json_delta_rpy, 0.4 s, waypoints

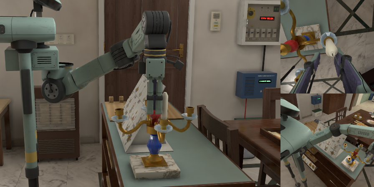R 477 -547 259, 1 2 -100, -25 -97 -2, 36. Base. Camera 151 -1523 515, 27 94 -21, 96 -27 2

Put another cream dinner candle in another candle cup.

{"arm": {"position": {"x": -33.6, "y": 136.6, "z": 12.4}, "rotation": {"roll": 0.4, "pitch": 0.4, "yaw": 1.0}}, "base": {"forward": 0.1, "left": 0.0, "turn_left": 0.0}}
